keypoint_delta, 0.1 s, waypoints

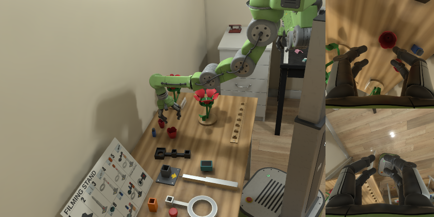R 674 832 1731, 0 100 0, 83 0 -56, 18, tips 18 -17 147, 18 17 147, -18 17 147, -18 -17 147. L -83 974 1317, 19 98 0, -98 19 -7, 57, tips 19 36 147, 18 -37 147, -18 -36 146, -18 36 146. Base. Camera 1094, -8 56 82, 99 14 0

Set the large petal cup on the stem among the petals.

R498500501498501502506501498i500501499m500500500r500500499 L511524480457493501469517498t500500500i500500500m500500500r500501500 B500500500
